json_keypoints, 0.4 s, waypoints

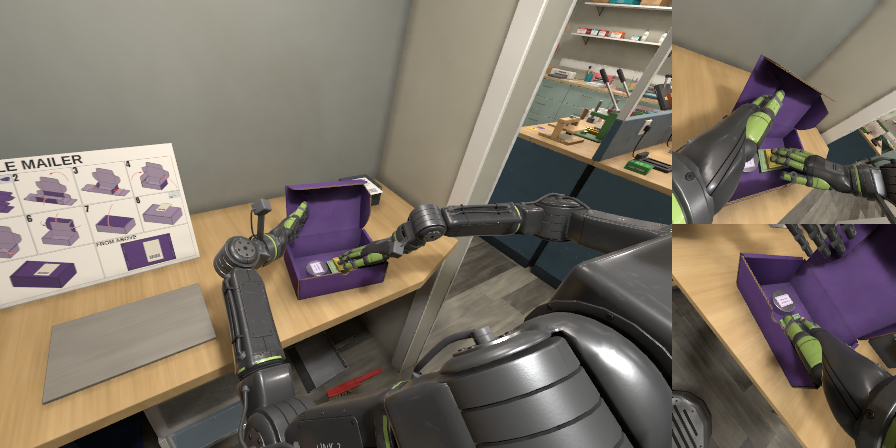R 467 43 887, -16 0 -99, 86 49 -14, 31, tips 56 104 74, 27 143 97, 4 156 98, -18 145 97, -40 123 85. L 536 164 1012, -14 -96 -25, -99 11 10, 27, tips 55 -104 74, 27 -143 97, 5 -150 106, -18 -145 98, -39 -123 85. Base. Camera 8 404 1454, 73 -37 -58, -39 -91 10
{"right": {"points": [485.8, 43.2, 1005.1, 445.1, 30.5, 890.0, 488.8, 55.6, 883.1], "thumb": [55.7, 103.9, 74.4], "index": [27.0, 143.4, 96.9], "middle": [4.2, 156.2, 98.2], "ring": [-17.6, 145.0, 97.3], "little": [-40.1, 122.6, 85.1]}, "left": {"points": [551.9, 278.8, 1042.1, 512.2, 166.5, 1014.1, 559.1, 161.2, 1009.1], "thumb": [55.4, -104.2, 74.1], "index": [26.6, -143.0, 97.3], "middle": [5.0, -150.4, 105.5], "ring": [-17.6, -145.0, 97.6], "little": [-39.4, -122.7, 85.3]}, "base": [0.0, 0.0, 0.000]}

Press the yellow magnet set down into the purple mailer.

{"right": {"points": [488.5, 43.3, 995.6, 448.2, 31.8, 881.7, 478.4, 49.2, 874.8], "thumb": [55.7, 104.3, 74.5], "index": [26.8, 142.8, 97.5], "middle": [3.3, 142.2, 113.3], "ring": [-17.0, 143.8, 98.8], "little": [-39.7, 122.6, 85.8]}, "left": {"points": [553.4, 278.8, 1041.2, 512.9, 166.7, 1013.5, 560.6, 161.1, 1008.4], "thumb": [55.4, -104.5, 74.2], "index": [26.8, -143.8, 96.5], "middle": [5.5, -153.4, 103.1], "ring": [-17.5, -145.4, 97.2], "little": [-39.4, -122.8, 85.2]}}
